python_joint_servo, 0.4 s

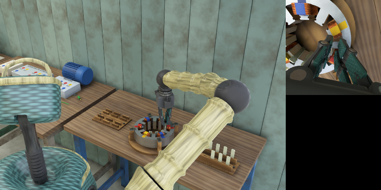R joints 130 38 44 96 -61 -71 17, 783 -250 104, 0 -1 -100, 40 -92 1, 15. Torso joints 499. Camera -533 -434 1007, 85 19 -50, 21 -98 -1
arm.servo_j([2.263, 0.665, 0.771, 1.683, -1.057, -1.239, 0.304])
arm.gripper.move(0.015)
torso.move(0.499)

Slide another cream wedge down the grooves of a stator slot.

arm.servo_j([2.269, 0.666, 0.774, 1.682, -1.053, -1.247, 0.285])
arm.gripper.move(0.016)
